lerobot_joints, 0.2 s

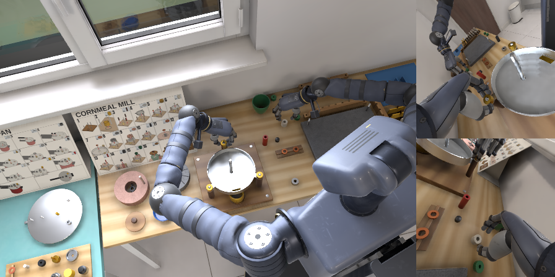R joints 53 52 -77 93 79 -39 -21, 530 -199 59, 0 0 -100, 58 82 0, 35, tips 15 22 124, 24 72 125, 6 72 125, -10 40 66, -21 39 60. L joints 65 30 -76 74 106 -74 -77, 528 92 121, 0 0 -100, 38 93 0, 21, tips 16 -28 124, 24 -64 126, 6 -65 126, -10 -40 66, -21 -39 60. Torso joints 750. Base. Camera -47 341 1307, 46 -15 -88, -46 -88 -9
{"right_j1.pos": 53.1, "right_j2.pos": 52.3, "right_j3.pos": -76.9, "right_j4.pos": 93.0, "right_j5.pos": 79.3, "right_j6.pos": -39.3, "right_j7.pos": -20.8, "right_grip.pos": 37, "right_thumb_x.pos": 14.5, "right_thumb_y.pos": 21.8, "right_thumb_z.pos": 124.3, "right_index_x.pos": 23.8, "right_index_y.pos": 72.0, "right_index_z.pos": 125.1, "right_middle_x.pos": 6.4, "right_middle_y.pos": 72.0, "right_middle_z.pos": 124.8, "right_ring_x.pos": -9.8, "right_ring_y.pos": 40.4, "right_ring_z.pos": 66.1, "right_little_x.pos": -21.4, "right_little_y.pos": 38.9, "right_little_z.pos": 60.0, "left_j1.pos": 65.2, "left_j2.pos": 30.3, "left_j3.pos": -76.1, "left_j4.pos": 73.6, "left_j5.pos": 105.7, "left_j6.pos": -74.3, "left_j7.pos": -77.3, "left_grip.pos": 22, "left_thumb_x.pos": 15.5, "left_thumb_y.pos": -28.1, "left_thumb_z.pos": 124.2, "left_index_x.pos": 24.4, "left_index_y.pos": -63.8, "left_index_z.pos": 126.0, "left_middle_x.pos": 6.3, "left_middle_y.pos": -64.8, "left_middle_z.pos": 125.6, "left_ring_x.pos": -9.7, "left_ring_y.pos": -40.1, "left_ring_z.pos": 66.1, "left_little_x.pos": -21.0, "left_little_y.pos": -38.8, "left_little_z.pos": 59.9, "t1.pos": 749.6, "forward.pos": 0.0, "left.pos": 0.0, "turn_left.pos": 0.0}

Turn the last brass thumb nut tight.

{"right_j1.pos": 53.1, "right_j2.pos": 52.3, "right_j3.pos": -76.9, "right_j4.pos": 93.0, "right_j5.pos": 79.3, "right_j6.pos": -39.3, "right_j7.pos": -20.9, "right_grip.pos": 37, "right_thumb_x.pos": 14.6, "right_thumb_y.pos": 21.8, "right_thumb_z.pos": 124.2, "right_index_x.pos": 24.1, "right_index_y.pos": 72.1, "right_index_z.pos": 125.2, "right_middle_x.pos": 6.5, "right_middle_y.pos": 72.2, "right_middle_z.pos": 124.9, "right_ring_x.pos": -9.9, "right_ring_y.pos": 40.6, "right_ring_z.pos": 66.0, "right_little_x.pos": -21.2, "right_little_y.pos": 38.8, "right_little_z.pos": 60.1, "left_j1.pos": 65.2, "left_j2.pos": 30.3, "left_j3.pos": -76.2, "left_j4.pos": 73.7, "left_j5.pos": 105.7, "left_j6.pos": -74.3, "left_j7.pos": -77.2, "left_grip.pos": 20, "left_thumb_x.pos": 15.0, "left_thumb_y.pos": -29.7, "left_thumb_z.pos": 124.2, "left_index_x.pos": 23.7, "left_index_y.pos": -62.6, "left_index_z.pos": 125.4, "left_middle_x.pos": 6.3, "left_middle_y.pos": -65.4, "left_middle_z.pos": 125.0, "left_ring_x.pos": -9.7, "left_ring_y.pos": -40.2, "left_ring_z.pos": 66.1, "left_little_x.pos": -20.7, "left_little_y.pos": -38.7, "left_little_z.pos": 60.0, "t1.pos": 749.6, "forward.pos": 0.0, "left.pos": 0.0, "turn_left.pos": 0.0}
